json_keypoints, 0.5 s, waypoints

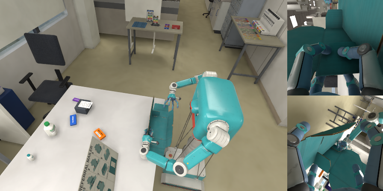R 284 -194 951, -1 92 -40, 37 37 85, 113, tips 0 -63 123, 63 0 123, 0 63 124, -64 0 123. L 448 91 931, 1 -100 -8, -69 5 -72, 10, tips 0 16 117, 18 0 120, 0 -8 117, -7 0 118. Base. Camera 379 832 2097, 12 -69 -71, -98 -19 2
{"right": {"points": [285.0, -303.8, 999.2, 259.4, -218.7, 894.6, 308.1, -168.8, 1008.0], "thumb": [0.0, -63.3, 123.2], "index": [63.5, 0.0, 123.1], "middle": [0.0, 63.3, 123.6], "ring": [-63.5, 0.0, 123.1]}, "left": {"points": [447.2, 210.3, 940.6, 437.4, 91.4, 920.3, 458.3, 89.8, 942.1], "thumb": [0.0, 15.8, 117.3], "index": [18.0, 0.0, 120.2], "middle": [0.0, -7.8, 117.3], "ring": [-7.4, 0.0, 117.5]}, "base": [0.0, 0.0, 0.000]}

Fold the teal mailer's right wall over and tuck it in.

{"right": {"points": [176.8, -319.9, 987.2, 152.3, -229.5, 887.0, 197.1, -185.3, 1004.1], "index": [62.9, 0.0, 123.2], "middle": [0.0, 63.4, 123.6], "ring": [-63.4, 0.0, 123.2]}, "left": {"points": [444.6, 211.0, 933.5, 438.1, 92.0, 915.9, 452.0, 90.8, 930.2], "thumb": [0.0, 3.7, 109.8], "index": [-10.8, 0.0, 98.5], "middle": [0.0, 14.6, 98.0], "ring": [16.1, 0.0, 96.9]}}
